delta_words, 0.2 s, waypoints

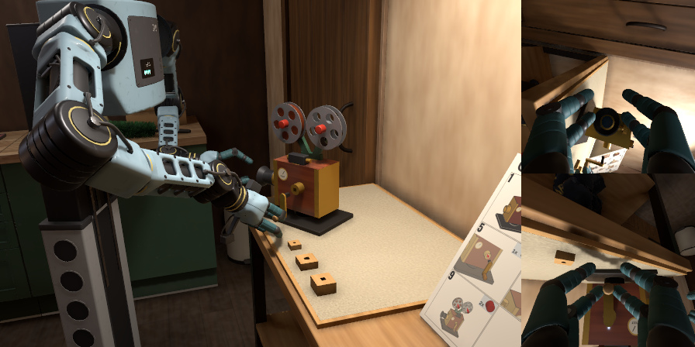R 9 407 890, 53 66 53, -72 2 69, 32, tips 19 -24 131, 19 24 131, -19 13 131, -19 -13 131. L -59 363 1163, 98 20 8, 18 -97 18, 37, tips 19 27 131, 19 -27 131, -19 -26 131, -19 27 131. Base. Camera 456, -1 31 95, 100 5 0

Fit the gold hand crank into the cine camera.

R right 6 down 2 away 12 tipaway 1 cw 1 open 1t500500500i500500500m500488495r500512495 L right 0 tipaway 0 close 1t500500500i500500500m500500500r500500500 B500500500
